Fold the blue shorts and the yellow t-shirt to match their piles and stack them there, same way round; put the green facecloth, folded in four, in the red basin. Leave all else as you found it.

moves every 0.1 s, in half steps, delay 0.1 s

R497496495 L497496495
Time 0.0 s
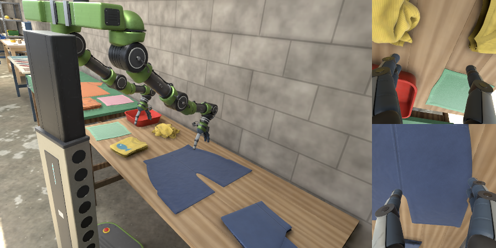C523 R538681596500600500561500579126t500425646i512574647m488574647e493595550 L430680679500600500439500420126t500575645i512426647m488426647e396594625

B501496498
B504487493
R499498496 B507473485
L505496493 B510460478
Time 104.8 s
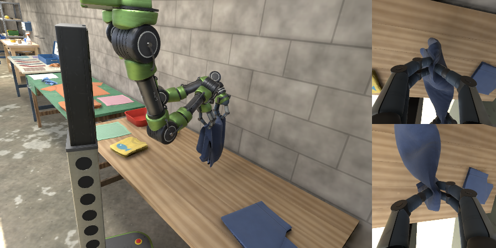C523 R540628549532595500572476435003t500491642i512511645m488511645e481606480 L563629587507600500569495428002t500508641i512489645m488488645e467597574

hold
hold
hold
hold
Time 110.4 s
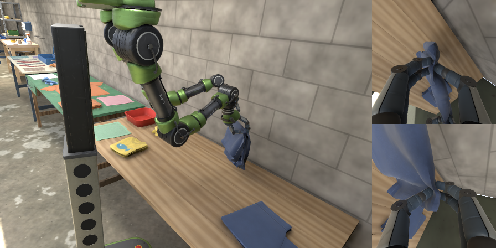C523 R585624528574566512567426500002t500491642i512510645m488510645e493603469 L577624578520598503597481485001t500507641i512489645m488488645e468598558

B492449512
B492445514
B491441514
B490437515
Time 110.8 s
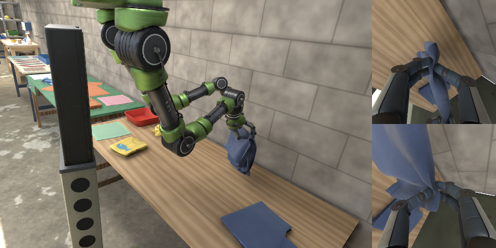C523 R588624513573566515567426503002t500491642i512510645m488510645e498603451 L578624562520598504597481488001t500507641i512489645m488488645e471598539

B489433515
B489431516
B489429517
B489428517
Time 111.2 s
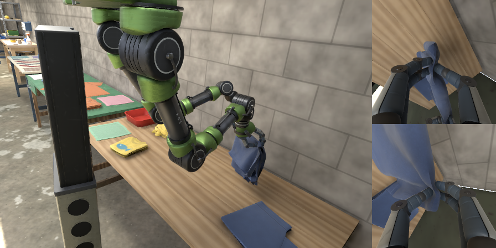C523 R594624492573566518567426505001t500491642i512510645m488510645e507603428 L582624541520598505598481493001t500507641i512489645m488488645e475598514

B488427517
B488427517
B489427518
B489428517
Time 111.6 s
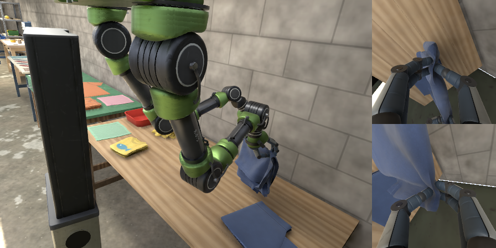C523 R601624471571566522566426509001t500491642i512510645m488510645e517603402 L586624519519598506598481498001t500507641i512489645m488488645e481598487

B489430516
B489433516
B490435516
B490438515
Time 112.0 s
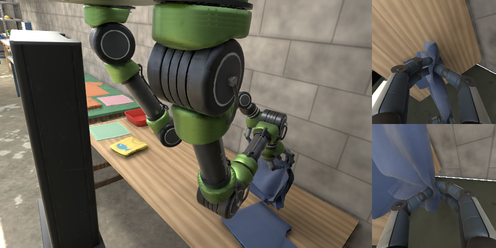C523 R608624450570566525566426512001t500491642i512510645m488510645e528603378 L591624498519598507598481502001t500507641i512489645m488488645e488598461

B491442513
B492447512
B492451512
B493456511
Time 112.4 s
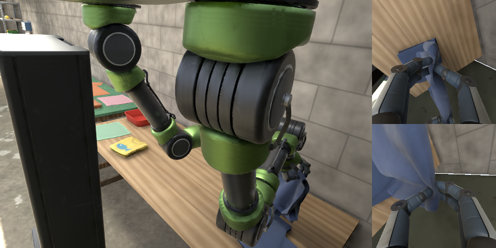C523 R615624434569566528565426514001t500491642i512510645m488510645e538603358 L597624481519598508598481506001t500507641i512489645m488488645e495598439

B494461509
B495467507
B495473507
B496480505
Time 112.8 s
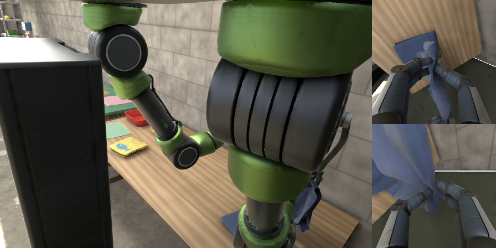C523 R620624425569566530565426516001t500491642i512510645m488510645e546603345 L600624471518598508598481508001t500507641i512489645m488488645e500598425

B497486503
B499493502
hold
hold
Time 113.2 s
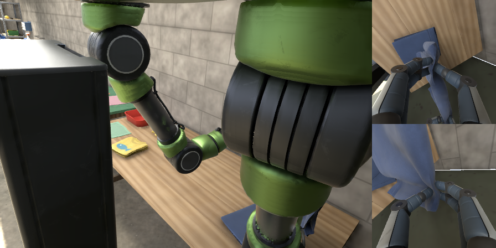C523 R622624420568566530565426517001t500491642i512510645m488510645e548603340 L602624467518598509598481509001t500507641i512489645m488488645e502598419

hold
hold
hold
hold
